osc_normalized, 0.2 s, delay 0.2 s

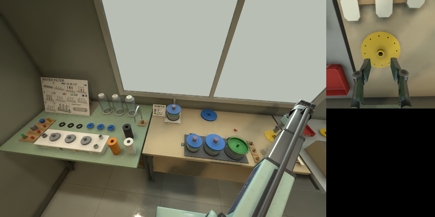R 697 -561 74, 0 0 -100, 0 100 0, 44. Base. Camera 38 181 801, 73 9 -67, 13 -99 0

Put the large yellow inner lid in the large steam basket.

[0.001, -0.006, -0.126, 0.000, 0.000, 0.000, 0.08, 0.000, 0.000, 0.000]
